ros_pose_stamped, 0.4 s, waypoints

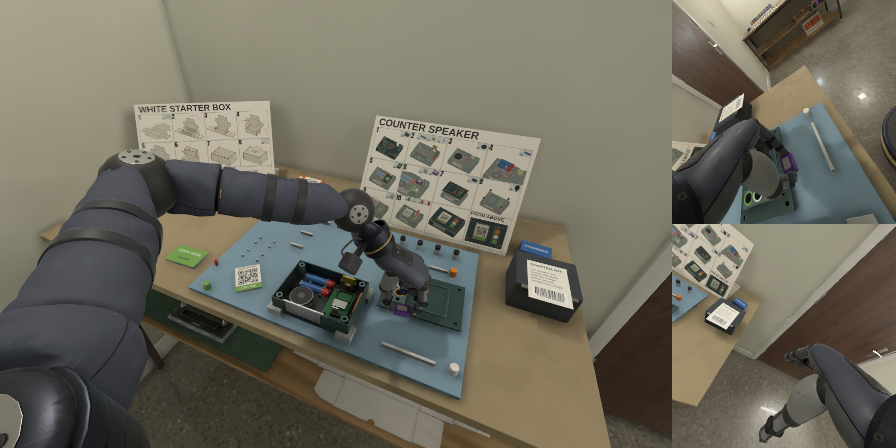R 500 -305 312, 0 0 -100, 100 0 0, 96, tips 15 -12 123, 21 106 124, 4 106 125, -13 107 122, -28 104 102. L 515 149 71, -2 -3 -100, -31 95 -2, 14, tips 15 -26 124, 15 -66 125, 6 -44 63, -10 -42 57, -22 -41 51. Base. Head 33 37. Camera 123 47 561, 67 43 -60, 54 -84 0
right_pose: {position: {x: 0.5001, y: -0.3050, z: 0.3115}, orientation: {x: -0.707, y: -0.707, z: 0.000, w: 0.001}}
right_gripper: {position: 0.0960}
right_thumb: {thumb_x: 0.0149, thumb_y: -0.0120, thumb_z: 0.1231}
right_index: {index_x: 0.0211, index_y: 0.1056, index_z: 0.1242}
right_middle: {middle_x: 0.0039, middle_y: 0.1063, middle_z: 0.1253}
right_ring: {ring_x: -0.0125, ring_y: 0.1067, ring_z: 0.1216}
right_little: {little_x: -0.0281, little_y: 0.1044, little_z: 0.1022}
left_pose: {position: {x: 0.5154, y: 0.1495, z: 0.0712}, orientation: {x: 0.156, y: -0.988, z: 0.012, w: 0.013}}
left_gripper: {position: 0.0139}
left_thumb: {thumb_x: 0.0151, thumb_y: -0.0263, thumb_z: 0.1242}
left_index: {index_x: 0.0148, index_y: -0.0659, index_z: 0.1254}
left_middle: {middle_x: 0.0061, middle_y: -0.0445, middle_z: 0.0631}
left_ring: {ring_x: -0.0103, ring_y: -0.0416, ring_z: 0.0567}
left_little: {little_x: -0.0217, little_y: -0.0409, little_z: 0.0514}
base: {forward: 0.0000, left: 0.0000, turn_left: 0.000}
head: {pan: 0.575, tilt: 0.645}

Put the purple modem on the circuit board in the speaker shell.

right_pose: {position: {x: 0.5001, y: -0.3045, z: 0.3118}, orientation: {x: -0.707, y: -0.707, z: 0.000, w: 0.000}}
left_pose: {position: {x: 0.5112, y: 0.2387, z: 0.0935}, orientation: {x: 0.108, y: -0.993, z: 0.037, w: 0.040}}
left_gripper: {position: 0.0003}
left_thumb: {thumb_x: 0.0161, thumb_y: -0.0413, thumb_z: 0.1202}
left_index: {index_x: 0.0169, index_y: -0.0513, index_z: 0.1216}
left_middle: {middle_x: 0.0061, middle_y: -0.0447, middle_z: 0.0631}
left_ring: {ring_x: -0.0103, ring_y: -0.0436, ring_z: 0.0557}
left_little: {little_x: -0.0217, little_y: -0.0419, little_z: 0.0504}
head: {pan: 0.573, tilt: 0.645}
